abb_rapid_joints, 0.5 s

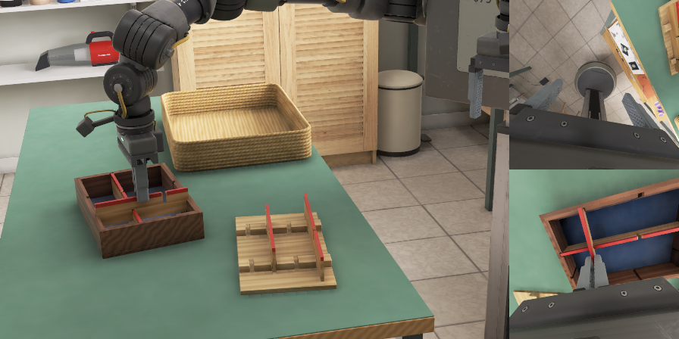R joints 103 34 -126 55 -72 25 -39, 635 -455 918, 0 0 -100, -50 -86 0, 4. L joints 127 18 -96 129 -71 31 -156, 373 107 1087, 0 0 -100, 0 -100 0, 110. Torso joints 706. Base. Camera 1557 596 1511, -71 -60 -37, -63 77 -4
T_ROB_R: MoveAbsJ [102.9,34.0,-125.5,54.7,-72.3,24.5,-38.6], vmax, fine, tool0;
T_ROB_R: g_MoveTo 3.9;
T_ROB_L: MoveAbsJ [126.9,18.3,-95.6,129.1,-71.4,30.7,-155.7], vmax, fine, tool0;
T_ROB_L: g_MoveTo 110.0;
Set_torso [705.8];
Set_base [0.0,0.0,0.0];

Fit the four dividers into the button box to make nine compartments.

T_ROB_R: MoveAbsJ [100.0,33.4,-125.5,53.0,-70.3,24.1,-38.6], vmax, fine, tool0;
T_ROB_R: g_MoveTo 0.0;
T_ROB_L: MoveAbsJ [126.8,18.3,-95.6,129.1,-71.4,30.7,-155.8], vmax, fine, tool0;
Set_base [0.1,0.0,0.0];
